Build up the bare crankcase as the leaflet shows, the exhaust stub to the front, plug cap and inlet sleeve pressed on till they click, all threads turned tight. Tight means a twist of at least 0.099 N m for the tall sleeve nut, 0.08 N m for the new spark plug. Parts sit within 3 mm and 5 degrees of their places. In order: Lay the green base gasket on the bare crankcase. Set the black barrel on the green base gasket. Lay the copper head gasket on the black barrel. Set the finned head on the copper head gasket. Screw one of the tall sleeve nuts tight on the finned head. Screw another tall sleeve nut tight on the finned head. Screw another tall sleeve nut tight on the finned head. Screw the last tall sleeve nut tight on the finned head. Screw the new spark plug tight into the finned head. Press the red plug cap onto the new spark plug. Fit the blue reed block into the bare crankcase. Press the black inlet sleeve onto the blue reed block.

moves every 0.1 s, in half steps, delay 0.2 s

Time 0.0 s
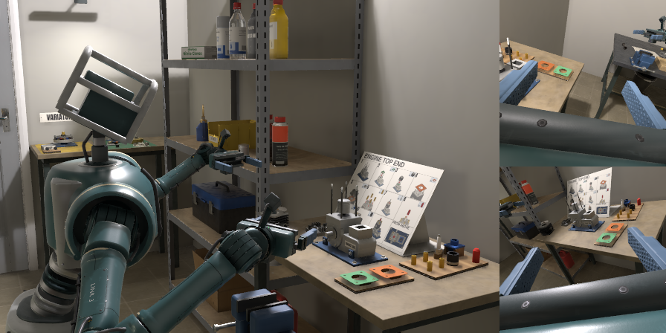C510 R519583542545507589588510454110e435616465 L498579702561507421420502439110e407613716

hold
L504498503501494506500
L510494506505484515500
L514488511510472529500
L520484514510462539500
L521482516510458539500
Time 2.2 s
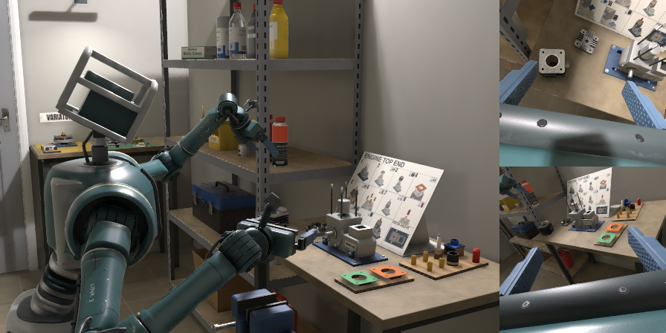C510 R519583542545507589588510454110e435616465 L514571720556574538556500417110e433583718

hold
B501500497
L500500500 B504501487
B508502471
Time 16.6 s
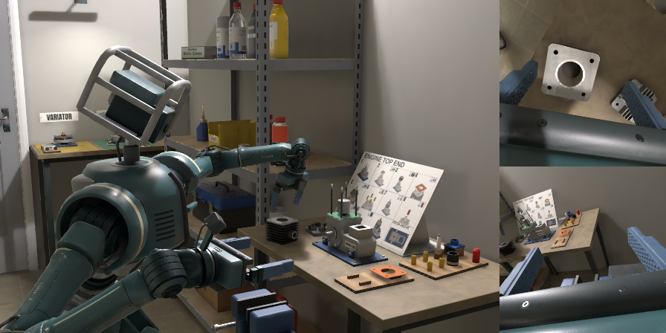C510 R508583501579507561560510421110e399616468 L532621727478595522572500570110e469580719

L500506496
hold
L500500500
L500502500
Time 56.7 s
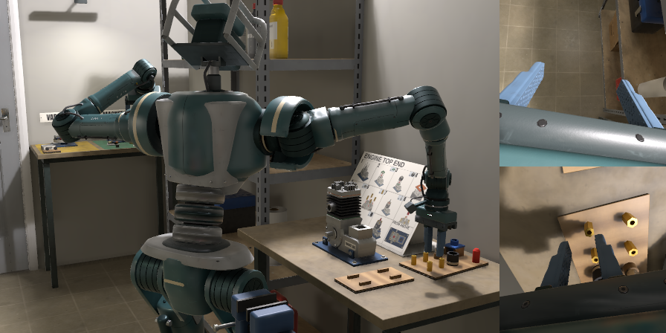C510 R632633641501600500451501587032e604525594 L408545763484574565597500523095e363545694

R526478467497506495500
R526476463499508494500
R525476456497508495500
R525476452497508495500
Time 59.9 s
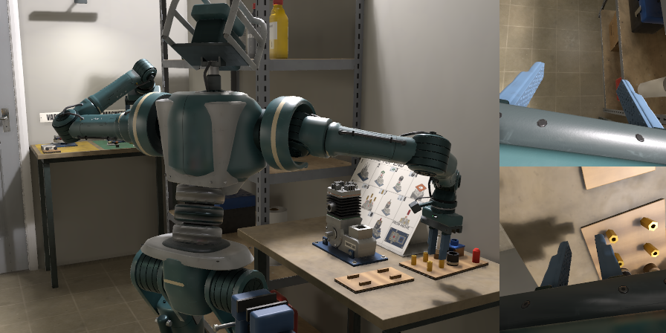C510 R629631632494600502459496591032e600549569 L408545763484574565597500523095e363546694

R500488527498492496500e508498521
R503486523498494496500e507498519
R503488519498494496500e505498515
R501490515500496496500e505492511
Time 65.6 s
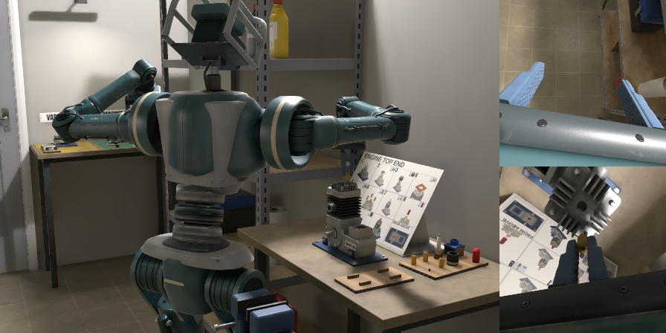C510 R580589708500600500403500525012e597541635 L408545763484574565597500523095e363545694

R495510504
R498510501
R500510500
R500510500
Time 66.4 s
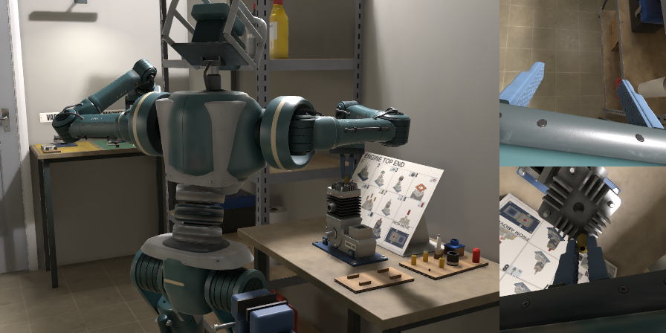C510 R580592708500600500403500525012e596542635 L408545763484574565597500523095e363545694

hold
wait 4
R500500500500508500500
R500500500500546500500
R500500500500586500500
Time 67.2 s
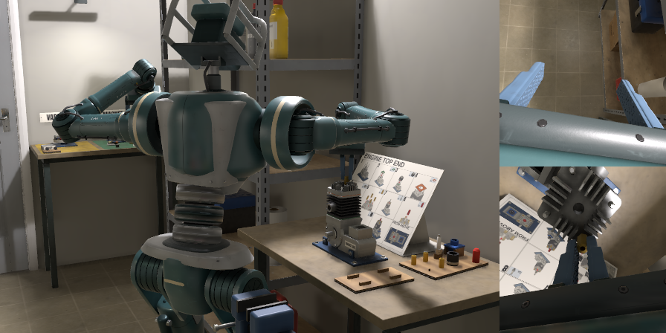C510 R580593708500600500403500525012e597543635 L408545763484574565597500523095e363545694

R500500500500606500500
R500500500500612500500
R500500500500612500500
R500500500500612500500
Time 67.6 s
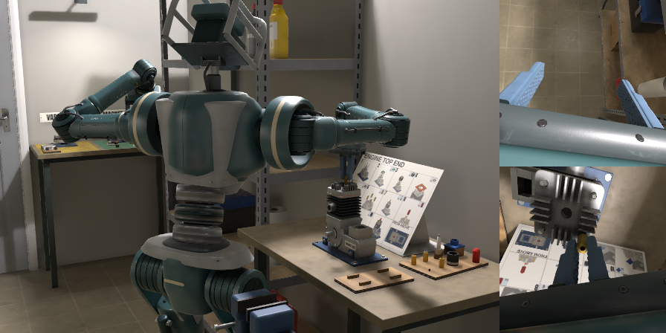C510 R580593708500600500437500577012e596543635 L408545763484574565597500523095e363545694

R500500500500612500500
R500500500500614500500
R500500500500614500500
R500500500500612500500
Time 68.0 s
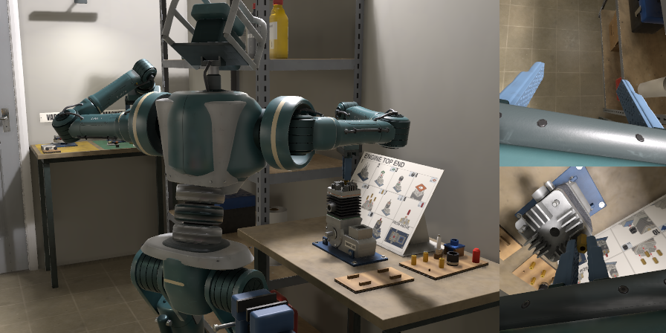C510 R580593708500600500504500600012e596544635 L408545763484574565597500523095e363545694

R500500500500612500500
R500500500500612500500
R500500500502614499500
R500500500502612499500
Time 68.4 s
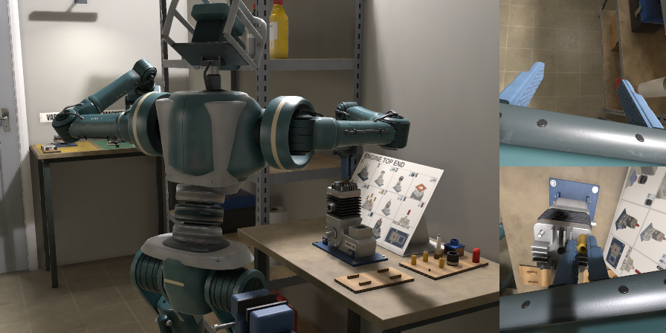C510 R580593708500600499576501565012e596545635 L408545763484574565597500523095e363545694

R500500500501612502500
R500500500501612502500
R500500500500614500500e501496497
R500500500500614500500
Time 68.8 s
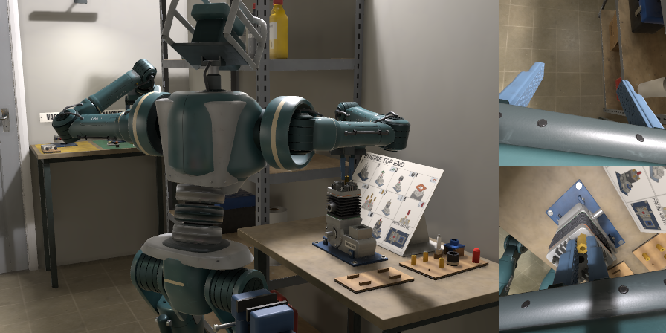C510 R580593708499600500599501487013e596546635 L408545763484574565597500523095e363545694

R500500500500612500500
R500500500500612500500
R500500500500612500500
R500500500500612500500
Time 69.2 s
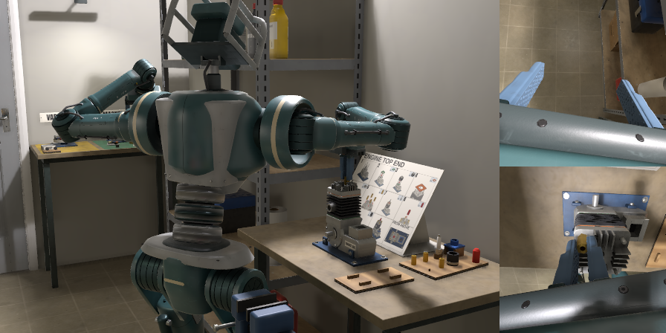C510 R580593708500600500557500418012e596546635 L408545763484574565597500523095e363545694

R500500500500612500500
R500500500500614500500
R500500500501614502500
R500500500501606502510
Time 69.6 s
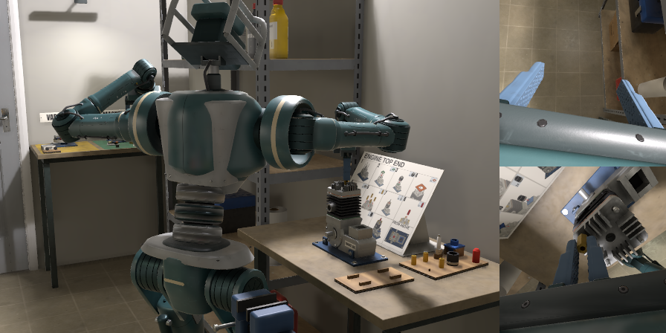C510 R580593708500600500478500402012e596547635 L408545763484574565597500523095e363545694

R500500500500564500509
R500500500500512500500
R500500500500452500500
R502500499500408500500
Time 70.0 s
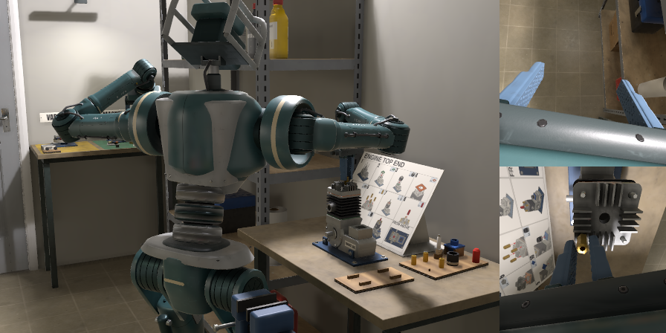C510 R580593708500600500421500439022e596548636 L408545763484574565597500523095e363545694

R500500500500386500500
R500500500500382500500
R500500500500382500500
R500500500500382500500
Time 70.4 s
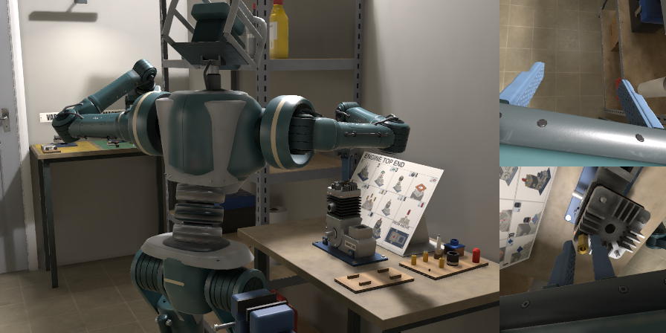C510 R580593708499600500475500403021e596547635 L408545763484574565597500523095e363545694

R500500500500382500500
R500500500500382500500
R500500500502382499500
R500500500502382499500
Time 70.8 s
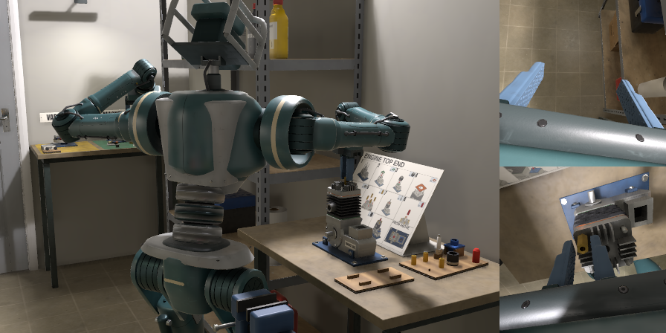C510 R580593708499600500549500413021e596546635 L408545763484574565597500523095e363545694

R500500500500382500500
R500500500499382498500
R500500500500382500500
R500500500500384500500
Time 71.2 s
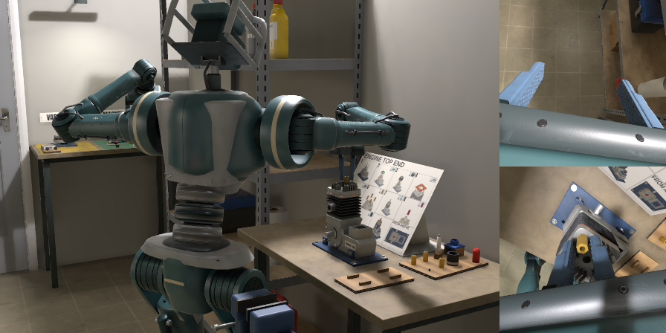C510 R580593708499600500598501481021e596545635 L408545763484574565597500523095e363545694

R500500500500382500500
R500500500500382500500
R500500500500382500500
R500500500500382500500
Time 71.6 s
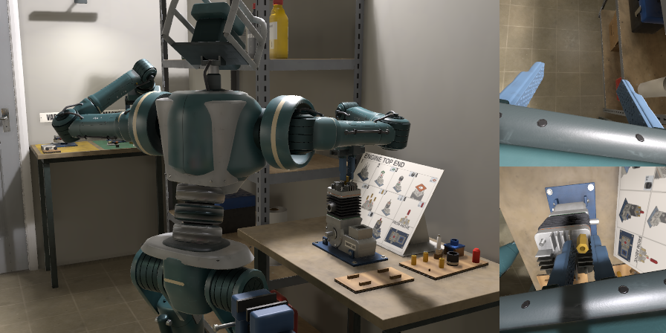C510 R580593708499600500571500571021e596545635 L408545763484574565597500523095e363545694

R500500500500382500500
R500500500500382500500
R500500500500382500500
R500500500500382500500
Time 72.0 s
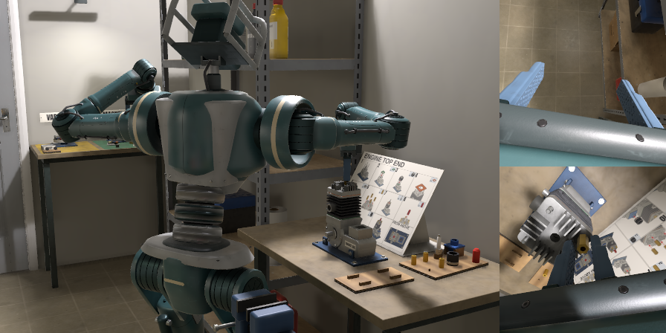C510 R580593708499600500502500600021e596544635 L408545763484574565597500523095e363545694

R500500500500382500500
R500500500500390500487
R500500500500430500500
hold
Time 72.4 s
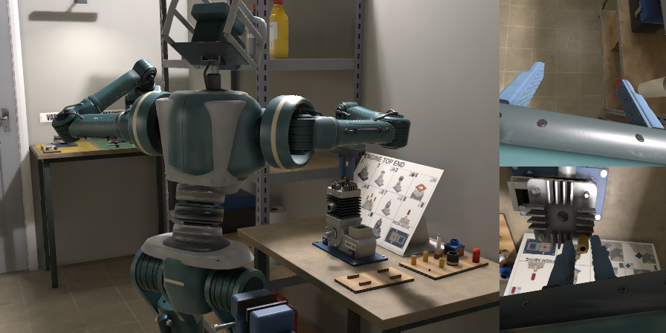C510 R580593708499600500425500566021e596544635 L408545763484574565597500523095e363545694

hold
R500500500500508500500
R500500500500548500500
R500500500500592500500
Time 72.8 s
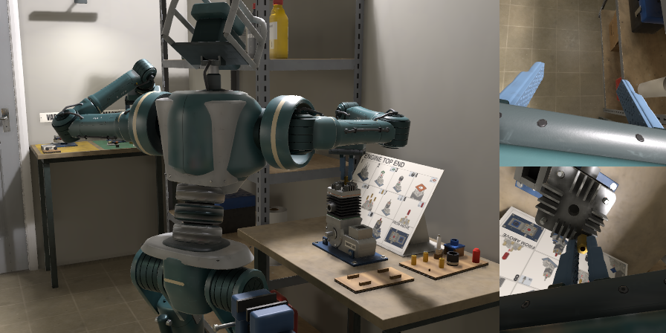C510 R580593708499600500408499540013e596544635 L408545763484574565597500523095e363545694

R500500500500614500500
R500500500500618500500e500498500
R500500500500618500500
R500500500500618500500
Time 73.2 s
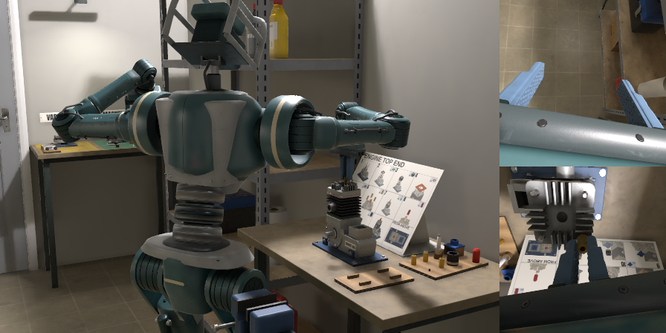C510 R580593708499600500444500583013e596544635 L408545763484574565597500523095e363545694

R500500500500618500500
R500500500500618500500
R500500500500620500500
R500500500500620500500
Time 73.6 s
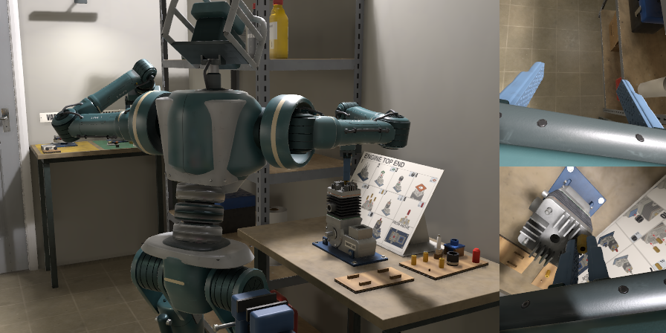C510 R580593708499600500527500596013e596544635 L408545763484574565597500523095e362545694

R500500500500618500500
R500500500500618500500e501500497
R500500500500618500500
R500500500500618500500
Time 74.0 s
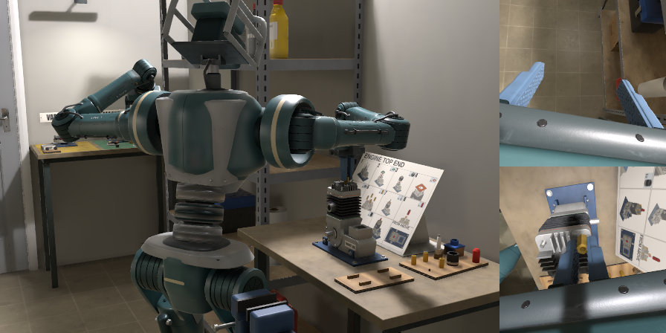C510 R580593708500600500591500541013e596545635 L408545763484574565597500523095e362545694

R500500500500618500500
R500500500500620500500
R500500500500620500500
R500500500500618500500
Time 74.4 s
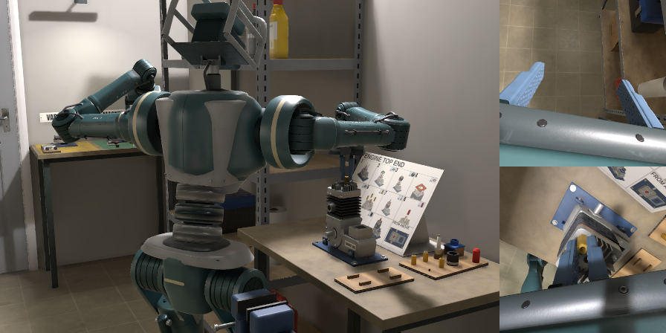C510 R580593708500600500590500457013e596546635 L408545763484574565597500523095e363545694

R500500500500618500500
R500500500500618500500
R500500500500618500500e501500497
R500500500500618500500
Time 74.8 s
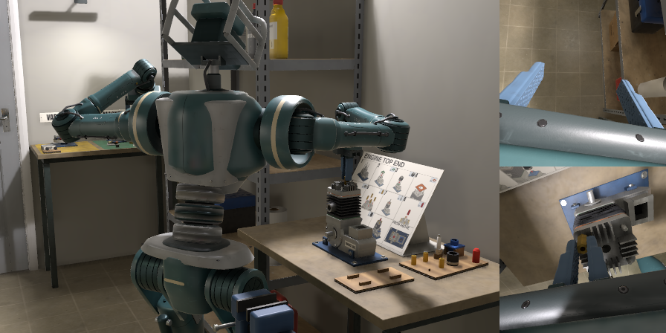C510 R580593708500600500514500401013e596547636 L408545763484574565597500523095e363545694

R500500500500618500500
R500500500500610500500
R500500500500570500500
R500500500500526500500
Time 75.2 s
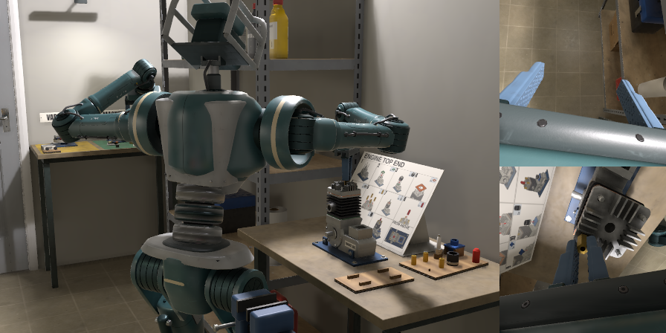C510 R580593708499600499442499419013e596547636 L408545763484574565597500523095e363545694

hold
hold
R500500500500498500510
R500500500500488500509
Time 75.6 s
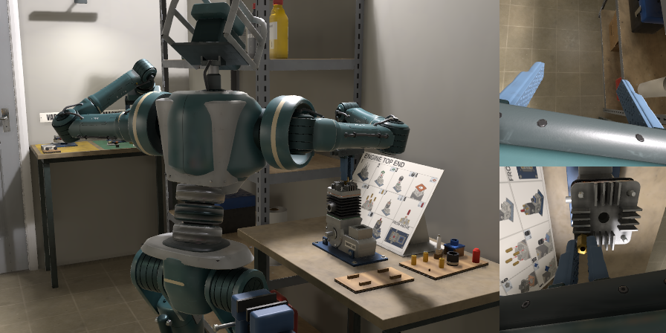C510 R580593708499600499419499441013e596548636 L408545763484574565597500523095e363545694

R500500500500448500500
R500500500500406500500
R500500500500386500500
R500500500500384500500
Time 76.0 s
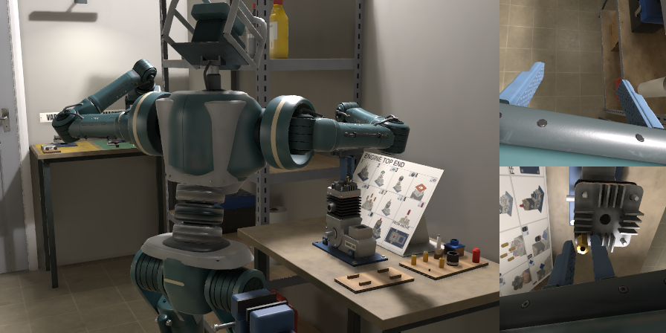C510 R580593708499600499430499429022e596548636 L408545763484574565597500523095e363545694

R500500500500382500500
R500500500500382500500
R500500500500384500500
R500500500502384499500
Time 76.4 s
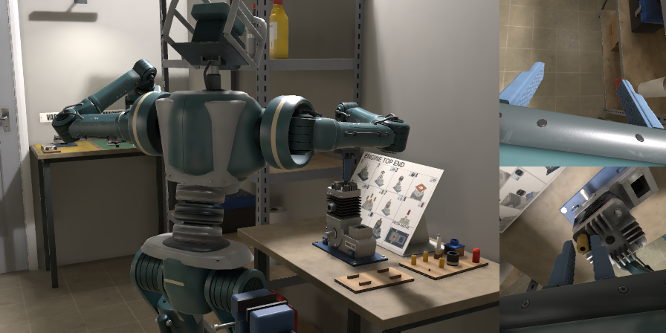C510 R580593708499600499519500402022e596546636 L408545763484574565597500523095e363545694

R500500500500382500500
R502500499500382500500
R500500500500382500500
R500500500500382500500
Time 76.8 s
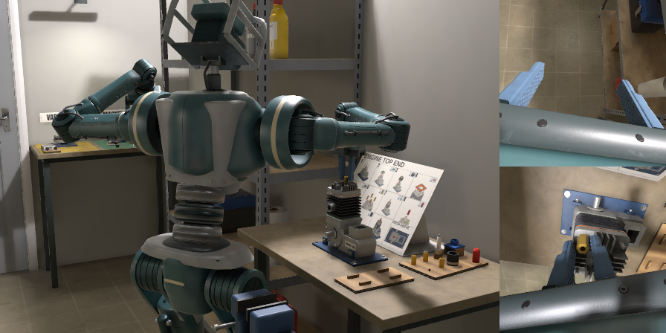C510 R580593708500600500587500451022e596546635 L408545763484574565597500523095e363545694

R498500501500382500500
R500500500500382500500
R500500500500382500500
R500500500500382500500
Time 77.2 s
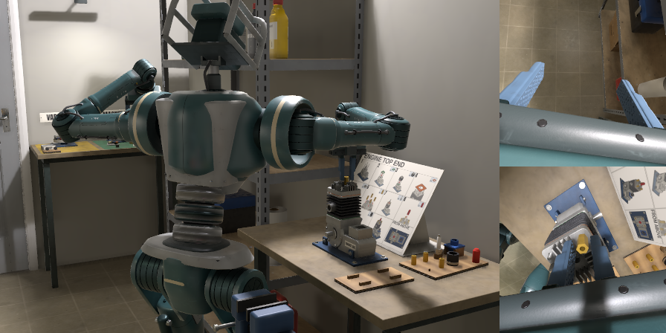C510 R580593708500600500597500524022e596545635 L408545763484574565597500523095e363545694

R500500500500382500500
R500500500500382500500
R500500500500384500500
R500500500500384500500
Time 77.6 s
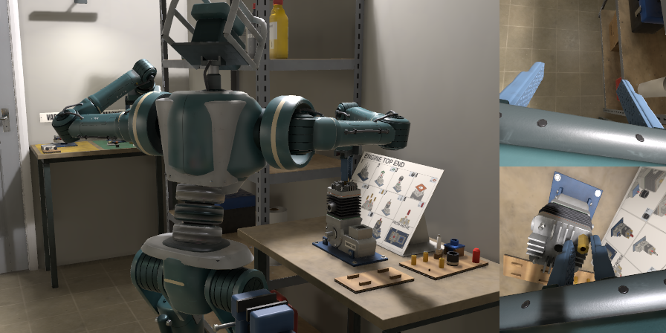C510 R580593708499600500544500590022e596545635 L408545763484574565597500523095e363545694

R500500500500382500500
R500500500500382500500
R500500500500382500500
R500500500500390500487
